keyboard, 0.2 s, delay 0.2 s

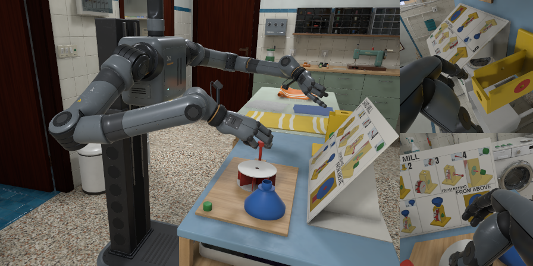R 173 302 825, 51 69 51, 73 -4 -68, 58, tips 17 9 124, 27 84 125, 6 84 125, -13 40 66. L 510 252 1177, 85 45 -27, 35 -10 93, 68, tips 17 11 123, 29 -104 124, 6 -44 75, -13 -40 67. Base. Camera 469, 1 33 94, 100 -2 0

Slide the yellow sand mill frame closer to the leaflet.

L> d1 f2 s12 k2 q2 j4
